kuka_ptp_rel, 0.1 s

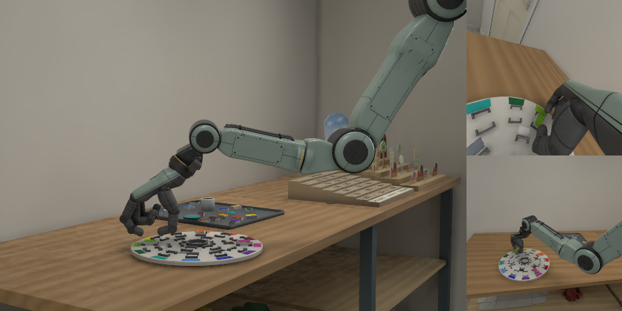R joints -41 25 77 -6 -66 9, 590 441 32, 0 0 -100, 85 53 0, 17, tips 22 31 129, 23 81 131, 8 52 89, -13 48 80. Torso joints 681. Base. Camera -444 1566 364, 58 -81 -10, -82 -58 0

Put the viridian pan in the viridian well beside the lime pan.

PTP_REL {A1 1.39, A2 -1.03, A3 1.99, A4 0.93, A5 -0.86, A6 -1.53}
GRIP(17.1)
